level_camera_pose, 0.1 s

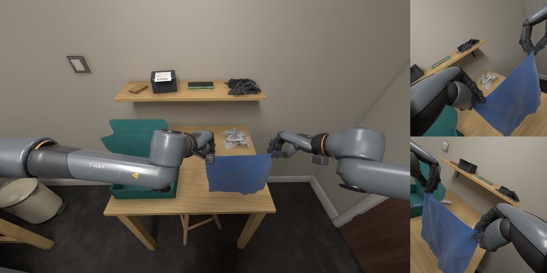R 235 401 352, -30 95 12, -33 -22 92, 0, tips 16 46 120, 24 54 124, 6 54 124, -13 49 121. L 19 401 354, 28 95 13, -30 21 -93, 0, tips 13 -51 121, 23 -44 122, 6 -57 129, -13 -47 121. Base. Head 0 42. Camera 1460, 0 67 74, 100 0 0
R559600338470595512467478592000t500500500i500500500m500500500r500500500 L505600339528595513470521407000t500500500i500500500m500500500r500500500 B500500500 E500500

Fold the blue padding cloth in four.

R560602336471595512467478592000t504517492i499485493m500493497r500501500 L506602337525596514472521406000t508479489i499510495m500518490r499500500 E499500
